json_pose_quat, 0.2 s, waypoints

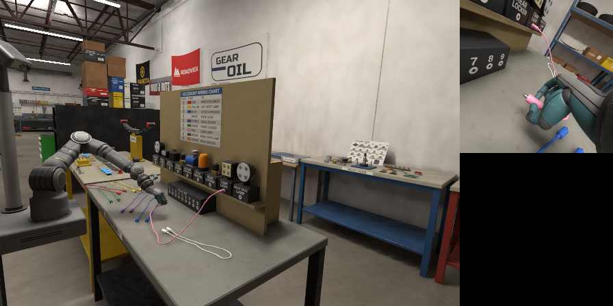R 507 -128 933, 35 -13 -93, 7 -98 17, 3, tips 15 28 90, 15 49 91, 5 38 53. Base. Camera 11 -1221 1383, 63 76 -15, 77 -64 4
{"arm": {"position": [0.507, -0.128, 0.933], "rotation": [0.075, 0.980, 0.051, 0.176], "gripper": 0.003, "thumb": [0.015, 0.028, 0.090], "index": [0.015, 0.049, 0.091], "middle": [0.005, 0.038, 0.053]}, "base": [0.000, 0.000, 0.000]}

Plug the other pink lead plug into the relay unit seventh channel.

{"arm": {"position": [0.560, -0.129, 0.909], "rotation": [0.105, 0.975, 0.019, 0.193], "gripper": 0.000, "thumb": [0.016, 0.043, 0.082], "index": [0.018, 0.035, 0.083]}}
